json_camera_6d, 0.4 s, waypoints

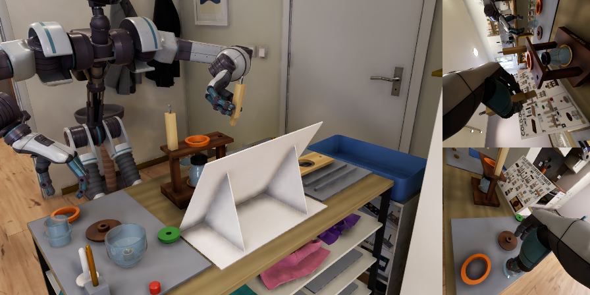R -416 111 942, 6 92 38, 99 -2 -12, 68, tips 21 14 154, 30 102 155, 6 102 154. L 41 -133 1187, 59 64 -49, 73 -15 67, 18, tips 22 -40 152, 34 -77 154, 8 -78 154. Base. Camera 588, -3 -93 -38
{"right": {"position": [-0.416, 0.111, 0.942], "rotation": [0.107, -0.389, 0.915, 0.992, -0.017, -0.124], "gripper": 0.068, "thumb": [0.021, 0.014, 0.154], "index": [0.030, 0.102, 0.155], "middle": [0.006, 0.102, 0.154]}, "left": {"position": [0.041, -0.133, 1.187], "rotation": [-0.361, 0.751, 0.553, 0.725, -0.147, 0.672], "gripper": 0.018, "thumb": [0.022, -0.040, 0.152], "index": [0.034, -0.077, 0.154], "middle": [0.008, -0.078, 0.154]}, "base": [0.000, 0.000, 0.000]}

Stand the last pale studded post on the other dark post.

{"right": {"position": [-0.437, 0.155, 0.913], "rotation": [0.077, -0.382, 0.921, 0.995, -0.029, -0.095], "gripper": 0.068, "thumb": [0.022, 0.014, 0.154], "index": [0.030, 0.102, 0.155], "middle": [0.006, 0.102, 0.154]}, "left": {"position": [-0.007, -0.119, 1.162], "rotation": [-0.144, 0.819, 0.555, 0.821, -0.214, 0.530], "gripper": 0.003, "thumb": [0.025, -0.072, 0.139], "index": [0.031, -0.060, 0.148], "middle": [0.008, -0.063, 0.147]}, "base": [0.000, 0.000, 0.000]}
